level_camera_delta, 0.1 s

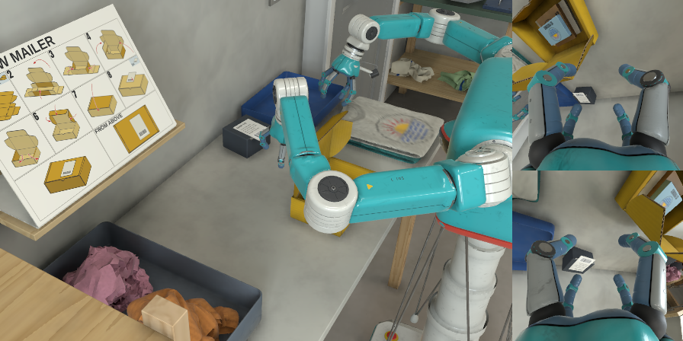R 240 839 1535, -36 92 -18, -67 -38 -64, 80, tips 0 -47 123, 46 0 123, 0 47 123, -47 0 123. L 78 802 1187, -1 93 36, -20 35 -91, 80, tips 0 47 123, 47 0 123, 0 -46 123, -46 0 123. Base. Camera 1868, 1 59 81, 100 -1 0

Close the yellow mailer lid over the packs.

R500500500500500500499t500500500i500500500m500500500r500500500 L455521497502508501501t500500500i500500500m500499500r499500500 B500500500
